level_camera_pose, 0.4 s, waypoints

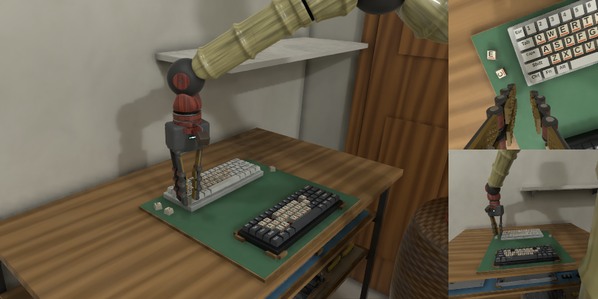R -74 441 818, 1 100 -1, 86 -1 52, 22. Camera 512, 1 37 93, 100 -2 0
R481610455501600499586499552022

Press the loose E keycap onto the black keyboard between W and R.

R461616462500600500591500541022
